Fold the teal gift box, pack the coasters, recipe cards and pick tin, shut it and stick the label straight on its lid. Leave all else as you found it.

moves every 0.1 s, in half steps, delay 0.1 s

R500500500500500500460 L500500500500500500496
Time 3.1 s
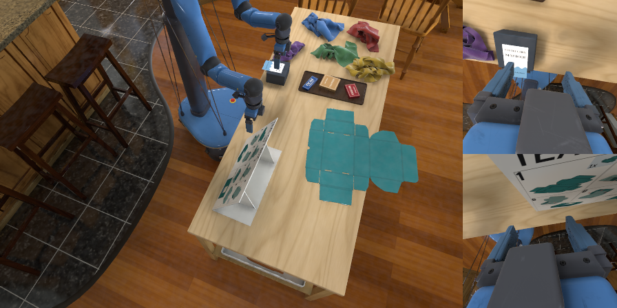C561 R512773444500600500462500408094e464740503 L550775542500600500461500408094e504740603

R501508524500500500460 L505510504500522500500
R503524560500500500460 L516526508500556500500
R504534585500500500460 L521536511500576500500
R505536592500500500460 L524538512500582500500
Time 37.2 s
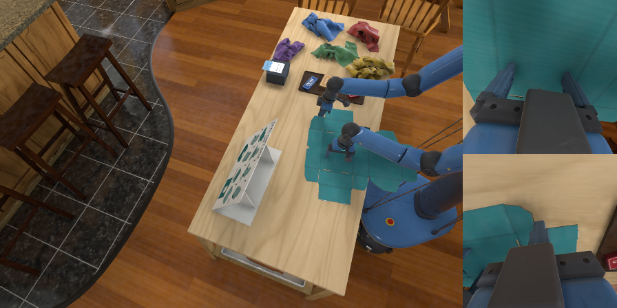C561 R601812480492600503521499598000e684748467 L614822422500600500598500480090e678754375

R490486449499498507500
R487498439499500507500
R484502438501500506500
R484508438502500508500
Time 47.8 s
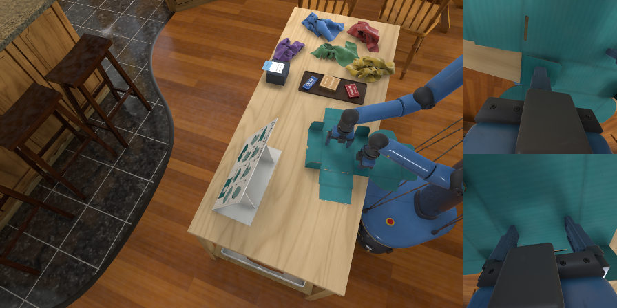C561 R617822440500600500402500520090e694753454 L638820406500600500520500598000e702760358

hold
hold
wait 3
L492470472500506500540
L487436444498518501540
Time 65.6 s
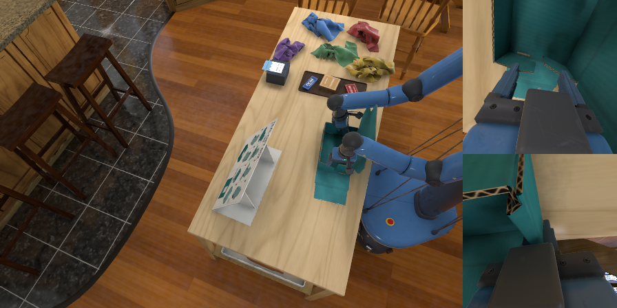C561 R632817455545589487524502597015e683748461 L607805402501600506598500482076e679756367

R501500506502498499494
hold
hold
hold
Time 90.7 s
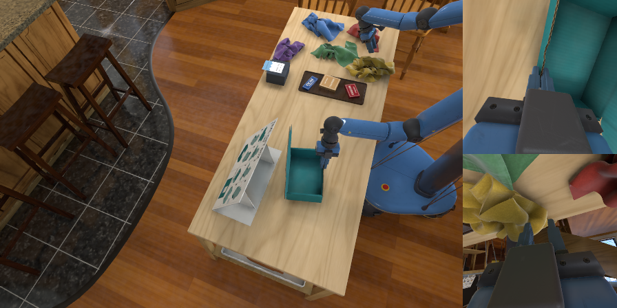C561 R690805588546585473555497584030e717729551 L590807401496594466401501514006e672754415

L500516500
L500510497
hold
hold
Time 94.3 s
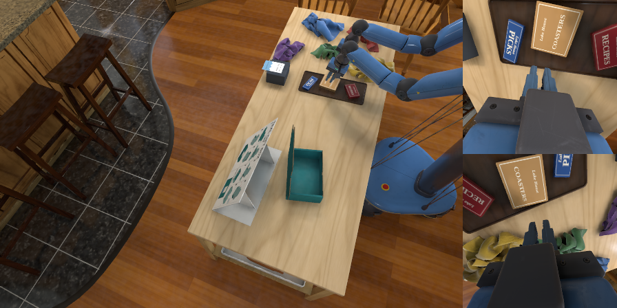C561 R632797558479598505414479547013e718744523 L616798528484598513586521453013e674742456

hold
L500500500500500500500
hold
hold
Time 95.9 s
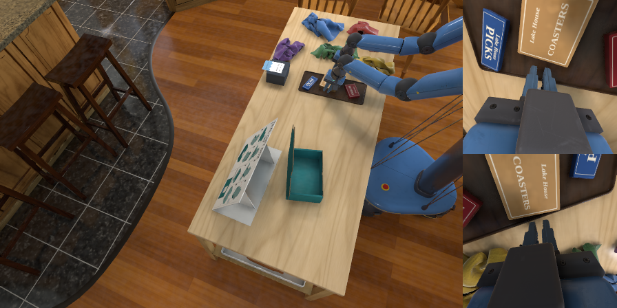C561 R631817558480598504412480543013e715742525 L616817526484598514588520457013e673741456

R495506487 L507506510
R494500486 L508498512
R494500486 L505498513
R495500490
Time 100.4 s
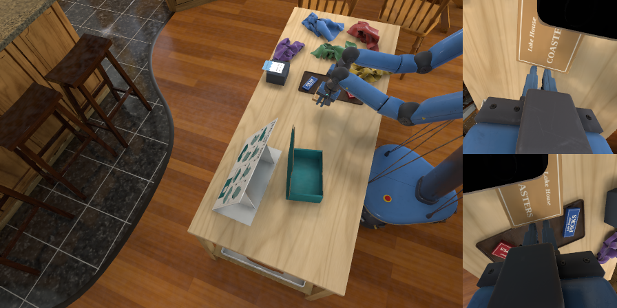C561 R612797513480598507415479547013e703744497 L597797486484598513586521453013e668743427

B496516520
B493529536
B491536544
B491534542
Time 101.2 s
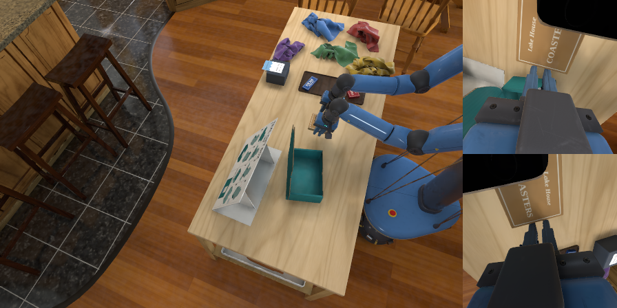C561 R598796470479598505408479533013e691744471 L588797442482598512592521466013e667743396

B516534542
B519546554
B519551558
B517548553
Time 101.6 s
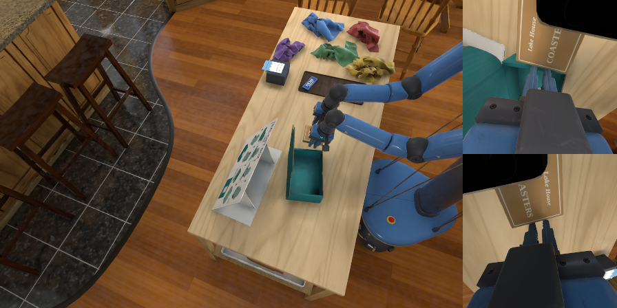C561 R584797448478598500405479524013e676744455 L577796419481598508595521476013e660743377

B514537541
B508520524
hold
hold
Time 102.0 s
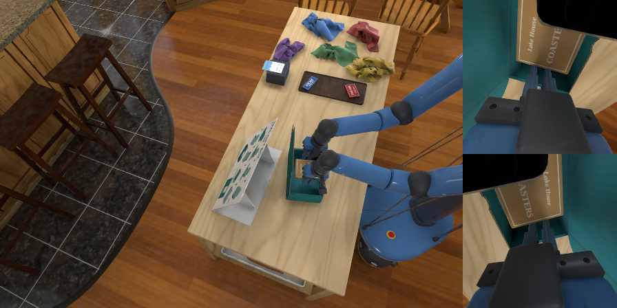C561 R570797408479598499403479511013e661744430 L567797378480598507597521489013e655743352

hold
hold
hold
hold
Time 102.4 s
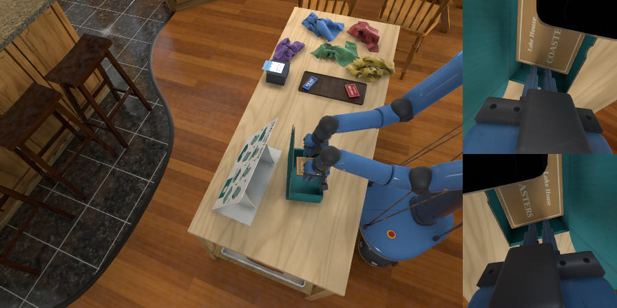C561 R572797412478598498403479511013e662744432 L568796382480598506597521489013e656743353

hold
hold
L504496511
hold
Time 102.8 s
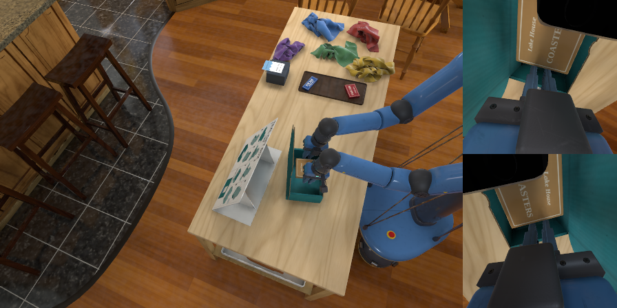C561 R571797410479598499403479511013e661744431 L568797381480598506597521489013e655743352

hold
hold
hold
hold
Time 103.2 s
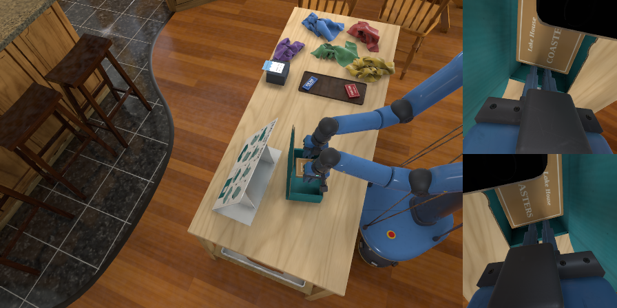C561 R571797411479598499403479511013e661744431 L568797381480598506597521489013e656743353

hold
R497526490496502501500 L495526506504504499500
R495554485496504501500 L490554501504506499500
R496566487498504501500 L494566502
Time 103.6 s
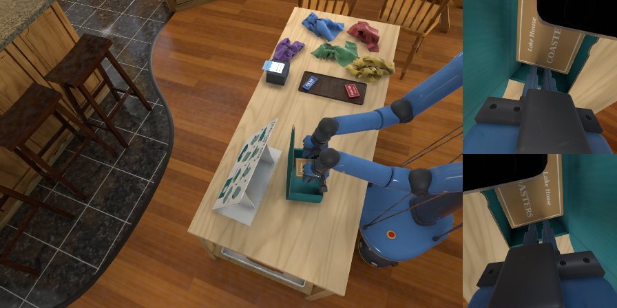C561 R571799411478598498403479512013e661744431 L567799381480598507597520488013e655743352

R497564490 L499566504503502501500
R499558492 L502560508
R500548494 L502552508
R500534494 L502538508
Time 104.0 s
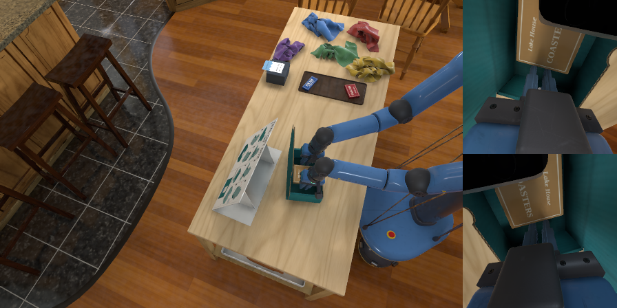C561 R570812410479598499403479514013e660743430 L566812380480598507597520486013e653742352

R500522494 L502524506
R501510502 L499510498
R501502510 L498502488
R502500512
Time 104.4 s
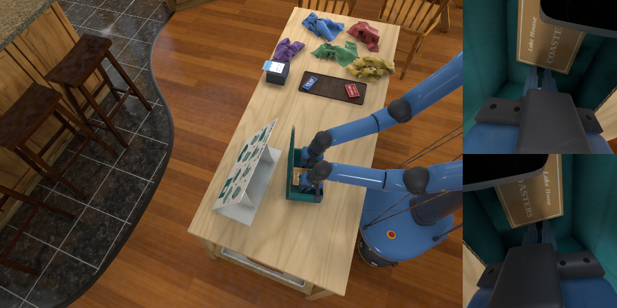C561 R571819410478598499403479514013e659742430 L566819380480598507597521486013e652741353

L501500496
hold
hold
hold
hold
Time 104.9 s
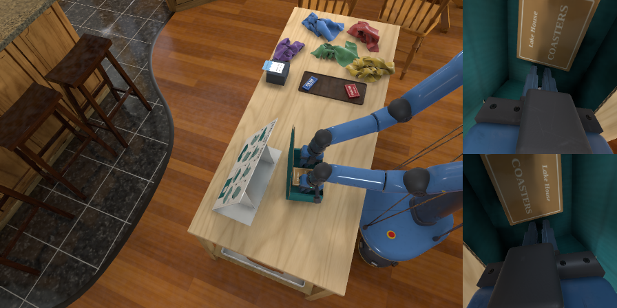C561 R571819412478598498403479514013e659743431 L566819379480598508597521486013e652741352

L501498497
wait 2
L500500500
hold
R500492500 L500494500
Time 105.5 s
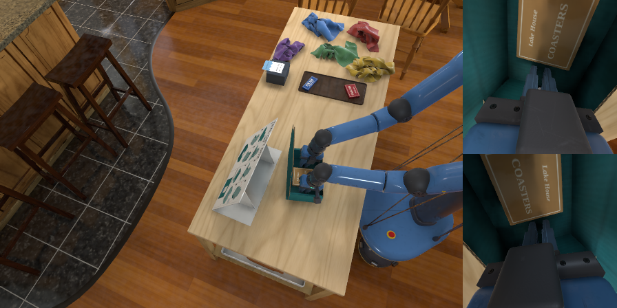C561 R571819411478598498403479514013e659743431 L566819378480598508597521486013e652741352

R501454502 L499466498
R502414506 L501438496
R506398511499498498500 L501426496
R512404519499498498540 L501428496
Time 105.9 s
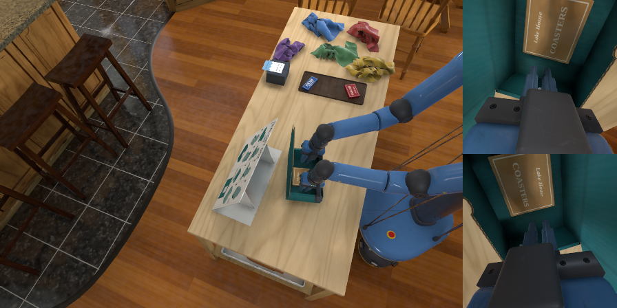C561 R571807412478598498403478514013e661745432 L566810378480598508597521486013e654742351

R528436543501498497540 L499442496
R545470570501496496540 L499460498
R558494584500494494540 L500480500
R561504588502494493537
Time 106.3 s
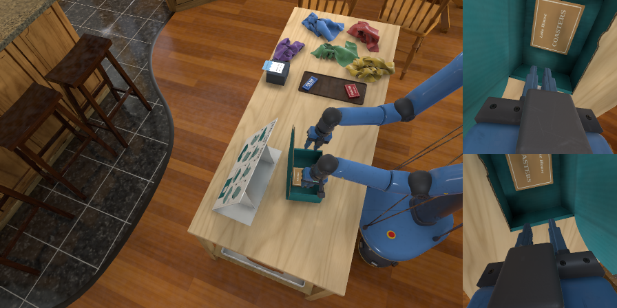C561 R578795423480598497403480511040e667748436 L566799377480598508597521486013e655743350

R561508586503494495500
R561510586503494495500
R561510586503496495500
R560510584501496496500
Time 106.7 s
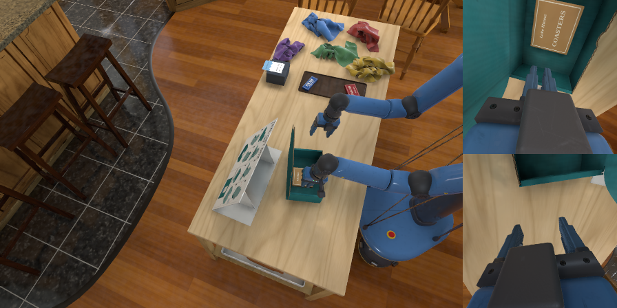C561 R591797443484599498401484506070e678754443 L566799377480598508597521486013e655743351

R560508584501494496500
R561508586503494495500
R561508586503494495500
R560510584503494495500
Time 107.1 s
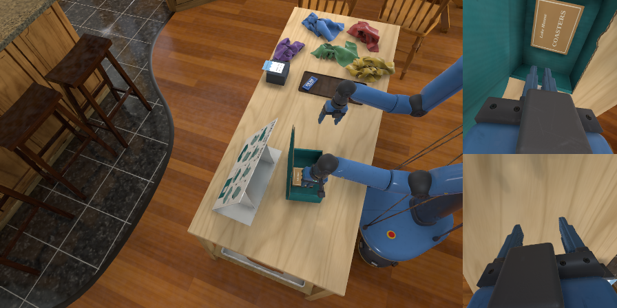C561 R605799461487599498401487502070e688757448 L566799377480598508597521486013e655743350

R560510584502496493500
R559508586503496495500
R561508586503494495500
R560508584501494496500
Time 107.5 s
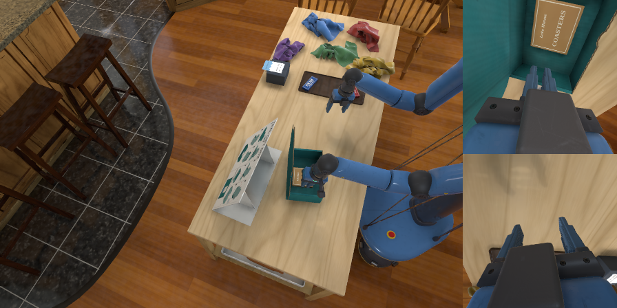C561 R618801480491600498400491498070e694759450 L566799377480598508597521486013e655743350

R560508584501494496500
R561510586503494495500
R559510586503496495500
R559508586503496495500
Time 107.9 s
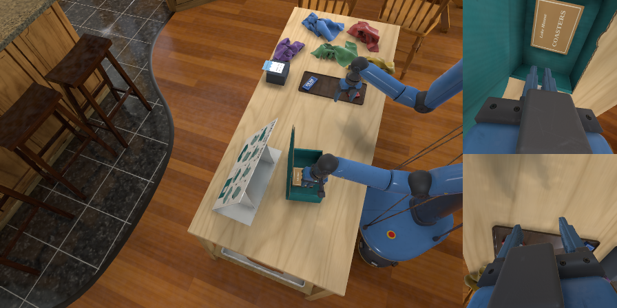C561 R631803499494600498400494493070e698759453 L566799377480598508597521486013e655743351

R560508584503494495500
R560508584503494495500
R559508586502496493500
R555506581503496495500
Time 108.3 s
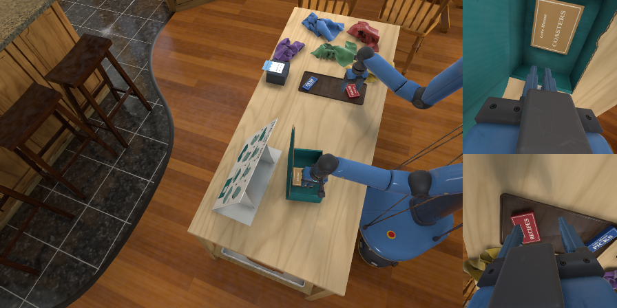C561 R644805518498600499401497489070e698758458 L566799377480598508597521486013e655743351

R535504550
R511502515501498497500
hold
hold
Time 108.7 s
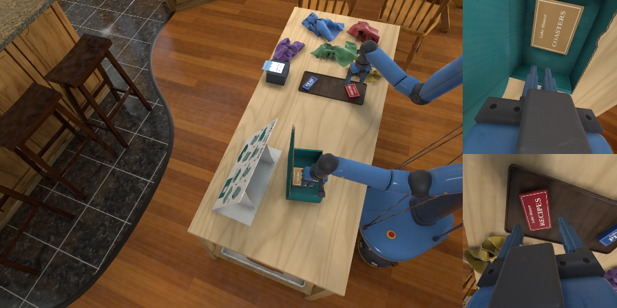C561 R650806527500600499401500487070e697757463 L566799377480598508597521486013e655743351

R500498500
hold
R503518495501502502500
R505550488
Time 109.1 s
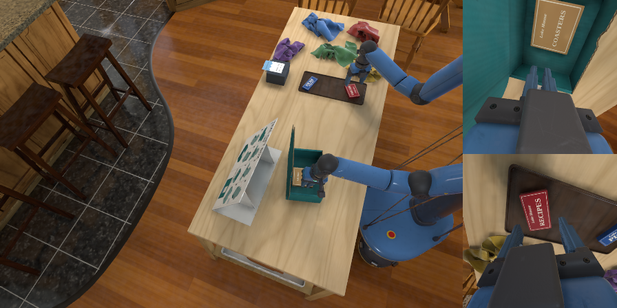C561 R650806526500600500401500487070e697757463 L566799377480598508597521486013e655743351

R506566486502502499500
R504558492
R501538497
R502516499
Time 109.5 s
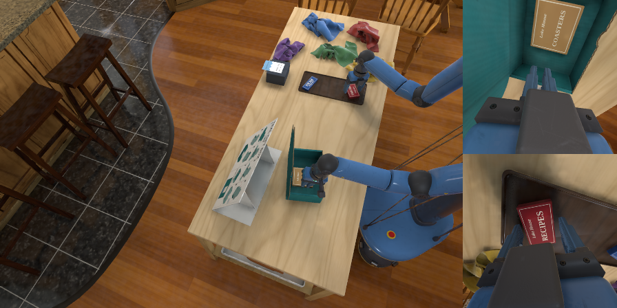C561 R651819524500600500401500489070e699758460 L566799377480598508597521486013e655743351

hold
hold
R500500500500500500484
hold
hold
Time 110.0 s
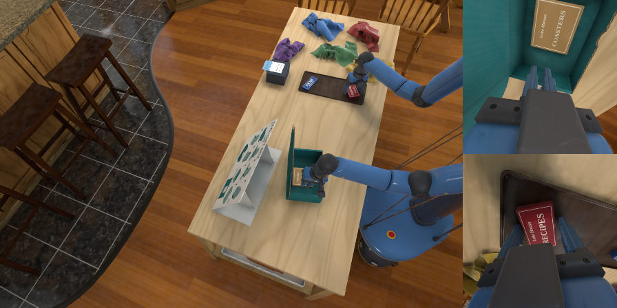C561 R651820524500600500401500489070e699758460 L566799377480598508597521486013e655743351

R500498500
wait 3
R500498500500500500495
hold
hold
R496456493500502500500 L520478464500498506500
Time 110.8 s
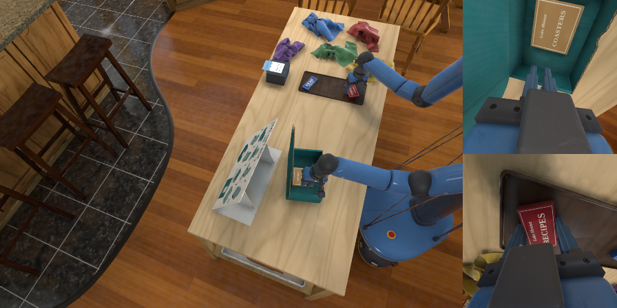C561 R651820524500600500401500489057e699758460 L566799377480598508597521486013e655743351

R488416483500508500500 L541456430498494513500
R475420453500518500500 L553448416498492515500
R459446425498528501500 L553446414498492515500
R450464413498532501500 L551448415498494515500
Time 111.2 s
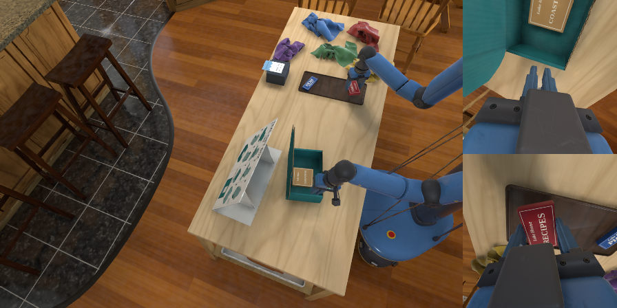C561 R647806517500600501400500498057e699759458 L574790363471595506595530490013e666751345

R445472411498534501500 L549450417498494513500
R444476409500534500500 L549450417498492513500
R445476411500532500500 L547452422498492513500
R444474411498532501500 L531470451499496509500
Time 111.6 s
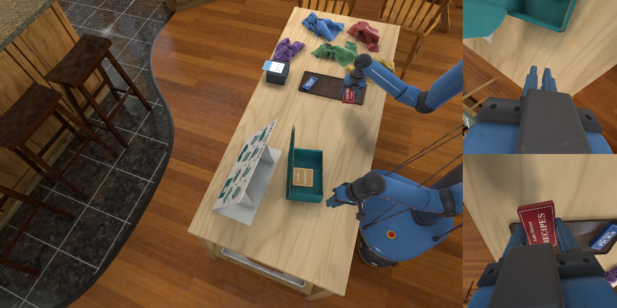C561 R635800498500600501403500523057e699759453 L585779345460592503592540495013e680757338

R444474409498534501500 L512488484
R444476409498534501500
R443476411498534501500
R444474411499534503500
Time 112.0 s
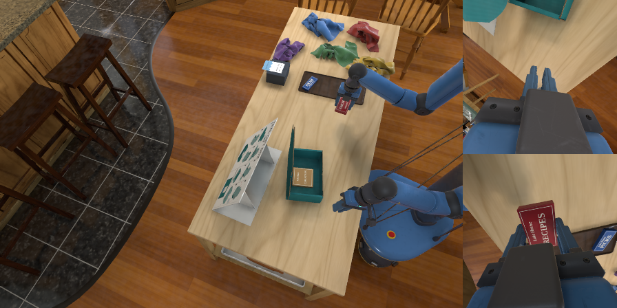C561 R623795478500600501412500547057e696759450 L588776341458591502591542495013e685758337

R444474409499534504500
R444474409500534506500
R444474409499532509500
R444474409498532507500
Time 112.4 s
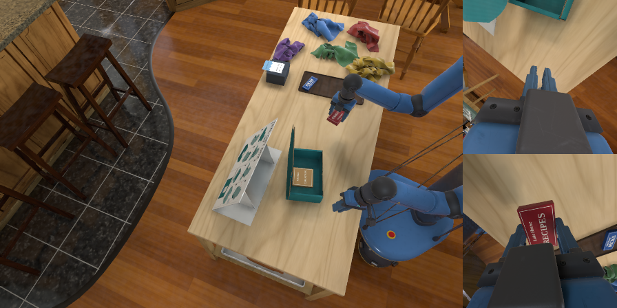C561 R611789458497600502427497568057e689758447 L588776341458591502591542495013e684758337

R442474409497534503500 L500500500
R442474409494534502500
R444474411495532504500
R446474410496532501500
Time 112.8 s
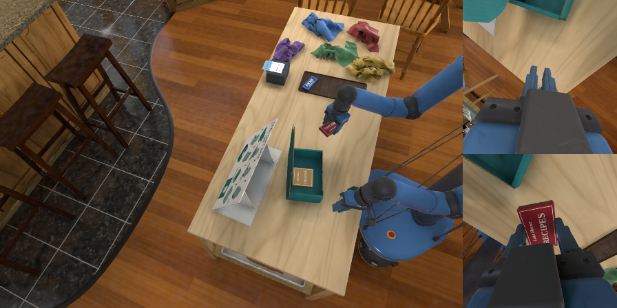C561 R599784438494600500446497584057e678754443 L588776341458591502591542495013e684758337

R446474410497534497500
R446472410498534494500
R449474411498532494500
R449474411498532494500
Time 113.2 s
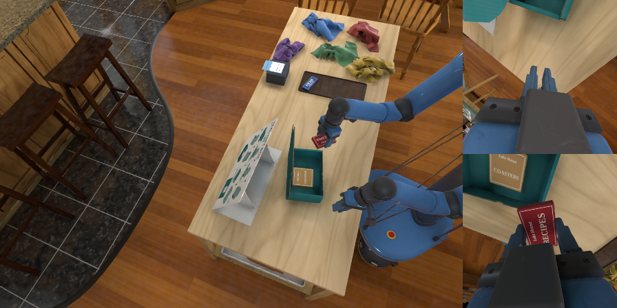C561 R587778418497600501469499595057e665747435 L588776341458591502591542495013e684758337

R447474412499534496500
R446472410499534498500
R447474412500532500500
R446474410500532500500
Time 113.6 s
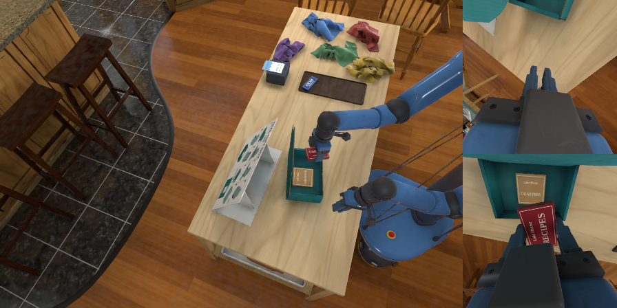C561 R576773399501600501493499600057e651735424 L588776341458591502591542495013e684758337

R449476418498532501500
R467482450499520503500
R489492485
hold
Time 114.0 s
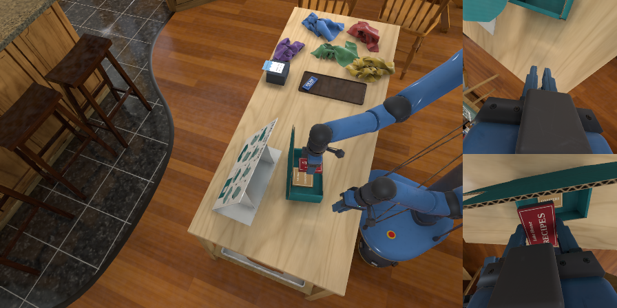C561 R567769384501600501512499599057e641719415 L588776341458591502591542495013e684758337

hold
R501500502
hold
B500494495
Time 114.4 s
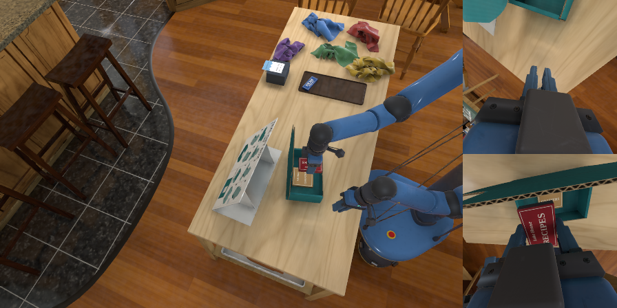C561 R567769385500600500511500599057e641719415 L588776341458591502591542495013e684758337

B499486488
B498483486
B499490492
hold
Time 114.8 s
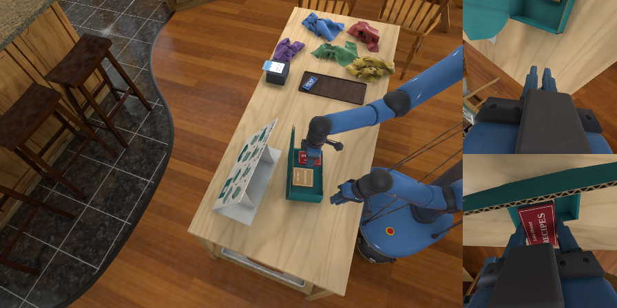C561 R568769395500600500514500599057e642719421 L587776351458591504590542493013e684758342

hold
hold
hold
hold
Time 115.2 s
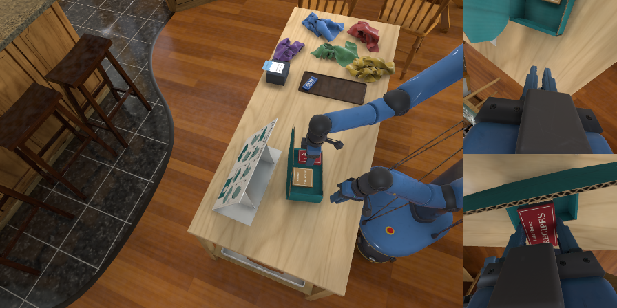C561 R568769394500600501514499599057e642719423 L587777349458591504590542493013e684758343

hold
hold
hold
hold
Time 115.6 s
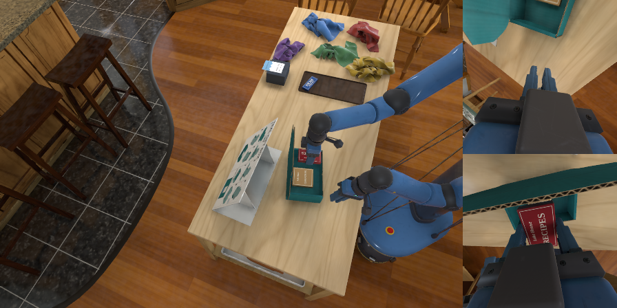C561 R568769396500600500514500599057e642719423 L587776351458591503590542492013e684758343

hold
R500506500e500508500 L500508500e500508500
R501520504e500522500 L501520502e500522500
R501536504e500536500 L501534502e500536500
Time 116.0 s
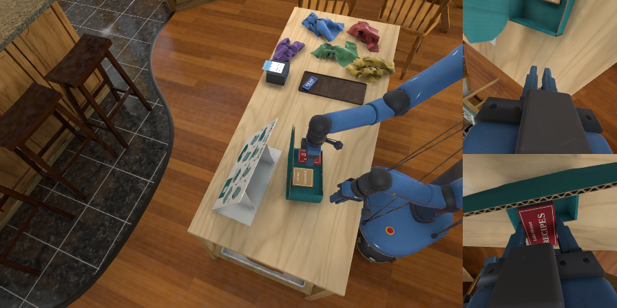C561 R568770394500600501514499599057e642719422 L587778350458591504590542493013e684759343

R500546500e500542500 L500546500e502542499
R499552498e500544500 L500554500e504544501
R499548498e500542500 L500550500e504542501
R502540499e500540500 L502540499e502540499
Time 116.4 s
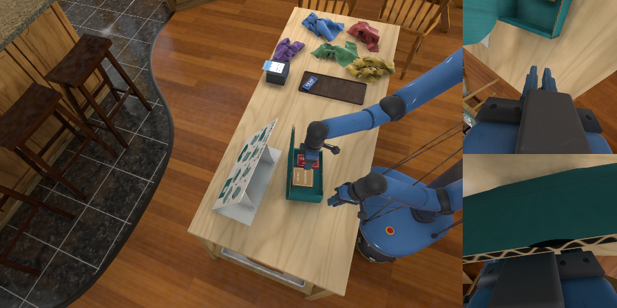C561 R568781395500600501514499599057e642728423 L587788351458591504590542493013e684767343

R502536499e500540500 L502536499e500540500
R501536502e500540500 L503538501e500540500
R500538500e500540500 L500538500e500540500
R500538500e500540500 L500538500e498540501
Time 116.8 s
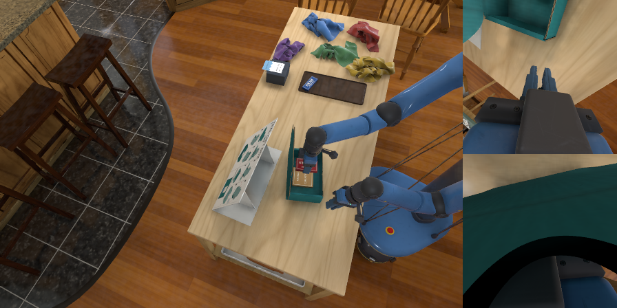C561 R568790395500600500514500599057e643737423 L587797351458591504590542493013e684776343

R500536500e500540500 L500536500e498540501
R500528500e498538501 L500528500e496540499
R500514500e498528501 L500514500e494528500
hold
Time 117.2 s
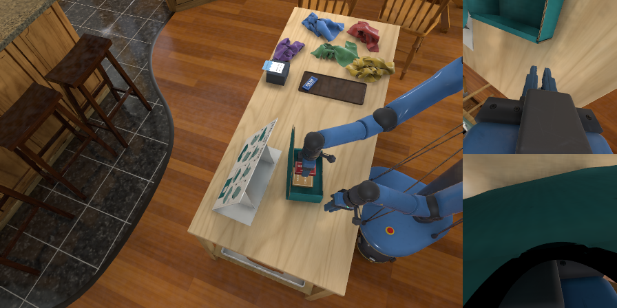C561 R568797395500600500514500599057e642746423 L587804350458591504590542493013e684785343

hold
hold
hold
R501506502
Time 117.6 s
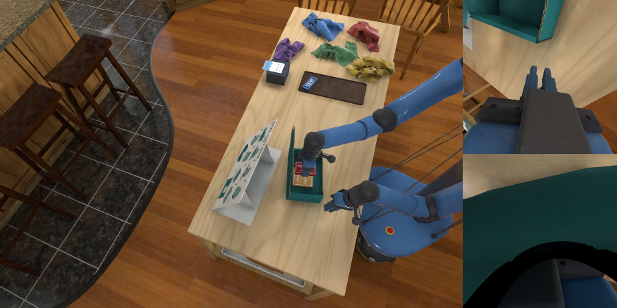C561 R568797395500600500514500599057e642747423 L587804351458591504590542493013e683786343

R499534504
R498562507
R499574504498498501500
R501570502
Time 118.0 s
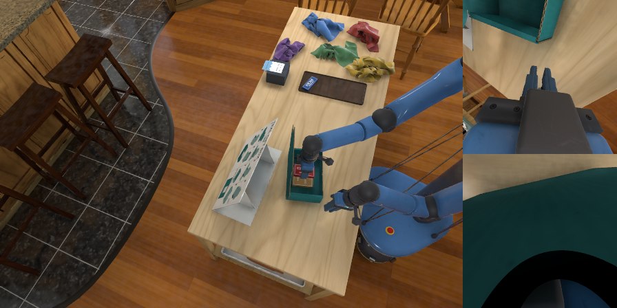C561 R568806396500600500514500599057e642748423 L587804351458591504590542493013e683786343

R500550500
R500530500500500500513
R500512500
hold
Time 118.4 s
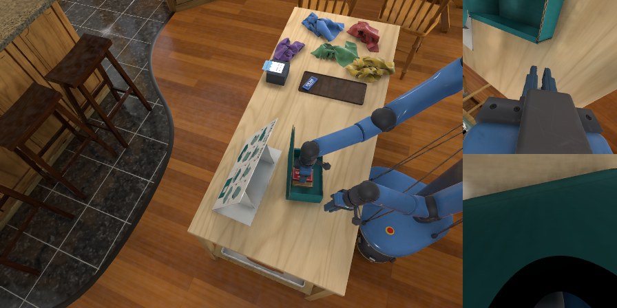C561 R568816396500600500513500599057e642747423 L587804351458591504590542493013e683786343

hold
hold
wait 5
R501500502
hold
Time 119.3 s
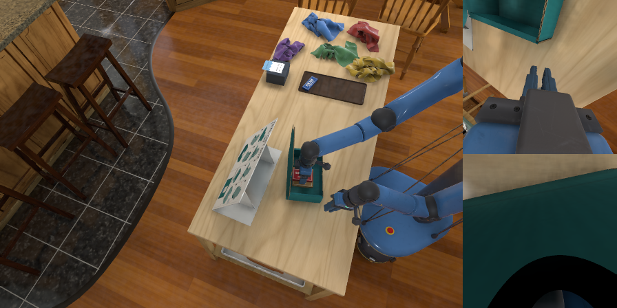C561 R568816396500600500513500599070e642747423 L587804351458591504590542493013e683786343

hold
hold
R502452499
R501408504
